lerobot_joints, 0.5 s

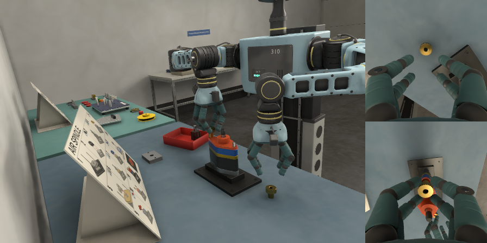R joints 93 11 -87 83 93 -94 -96, 470 18 1017, 0 0 -100, -98 22 0, 13, tips 18 -15 131, 19 15 131, -19 15 131, -19 -15 131. L joints 81 55 -85 106 -96 89 0, 465 231 941, 0 0 -100, 63 -78 0, 39, tips 19 28 131, 19 -28 131, -19 -28 132, -19 28 131. Torso joints 710. Base. Camera 1025 597 1297, -58 -76 -30, -77 63 -11
{"right_j1.pos": 93.4, "right_j2.pos": 11.3, "right_j3.pos": -87.0, "right_j4.pos": 82.5, "right_j5.pos": 92.8, "right_j6.pos": -93.8, "right_j7.pos": -95.9, "right_grip.pos": 12, "right_thumb_x.pos": 18.3, "right_thumb_y.pos": -14.9, "right_thumb_z.pos": 131.4, "right_index_x.pos": 18.6, "right_index_y.pos": 14.8, "right_index_z.pos": 131.1, "right_middle_x.pos": -18.6, "right_middle_y.pos": 15.3, "right_middle_z.pos": 131.4, "right_ring_x.pos": -18.6, "right_ring_y.pos": -14.8, "right_ring_z.pos": 131.2, "left_j1.pos": 80.8, "left_j2.pos": 55.5, "left_j3.pos": -85.1, "left_j4.pos": 106.0, "left_j5.pos": -95.8, "left_j6.pos": 88.9, "left_j7.pos": -0.4, "left_grip.pos": 35, "left_thumb_x.pos": 18.6, "left_thumb_y.pos": 27.7, "left_thumb_z.pos": 130.7, "left_index_x.pos": 18.6, "left_index_y.pos": -27.9, "left_index_z.pos": 130.9, "left_middle_x.pos": -18.6, "left_middle_y.pos": -28.3, "left_middle_z.pos": 131.5, "left_ring_x.pos": -18.6, "left_ring_y.pos": 27.7, "left_ring_z.pos": 130.8, "t1.pos": 709.6, "forward.pos": 0.0, "left.pos": 0.0, "turn_left.pos": 0.0}

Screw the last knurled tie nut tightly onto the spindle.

{"right_j1.pos": 92.5, "right_j2.pos": 11.3, "right_j3.pos": -86.0, "right_j4.pos": 82.7, "right_j5.pos": 91.6, "right_j6.pos": -94.6, "right_j7.pos": -166.1, "right_grip.pos": 1, "right_thumb_x.pos": 18.3, "right_thumb_y.pos": -7.6, "right_thumb_z.pos": 131.4, "right_index_x.pos": 18.6, "right_index_y.pos": 9.8, "right_index_z.pos": 131.1, "right_middle_x.pos": -18.6, "right_middle_y.pos": 8.2, "right_middle_z.pos": 131.5, "right_ring_x.pos": -18.6, "right_ring_y.pos": -9.8, "right_ring_z.pos": 131.2, "left_j1.pos": 80.8, "left_j2.pos": 55.5, "left_j3.pos": -85.1, "left_j4.pos": 106.1, "left_j5.pos": -95.8, "left_j6.pos": 88.8, "left_j7.pos": -0.4, "left_grip.pos": 35, "left_thumb_x.pos": 18.6, "left_thumb_y.pos": 28.2, "left_thumb_z.pos": 130.5, "left_index_x.pos": 18.6, "left_index_y.pos": -27.7, "left_index_z.pos": 130.9, "left_middle_x.pos": -18.6, "left_middle_y.pos": -28.2, "left_middle_z.pos": 131.6, "left_ring_x.pos": -18.6, "left_ring_y.pos": 28.1, "left_ring_z.pos": 130.8, "t1.pos": 710.0, "forward.pos": -0.1, "left.pos": -0.1, "turn_left.pos": 0.0}
